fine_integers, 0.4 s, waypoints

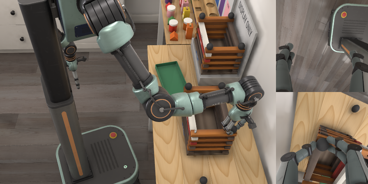R 489 -465 981, 0 0 -100, -100 -5 0, 23, tips 0 -21 145, 12 19 146, -12 20 146. L 0 300 677, 0 0 -100, 0 -100 0, 126, tips 0 75 145, 12 -74 147, -12 -74 147. Base. Camera -116 -985 2044, 23 59 -77, 93 -36 1
48864,-46502,98132,-22748,21665,38,2285,0,-2077,14530,1151,1853,14626,-1151,1984,14622,-1,29987,67742,-31395,2,23,12610,0,7514,14544,1151,-7409,14653,-1152,-7409,14653,0,0,0

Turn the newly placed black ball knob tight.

48904,-46417,98105,-22738,21656,30,3373,0,-2529,14529,1152,2568,14629,-1152,2437,14623,19,30008,67734,-31393,2,9,12610,0,7515,14544,1151,-7410,14652,-1152,-7410,14652,-7,8,-3
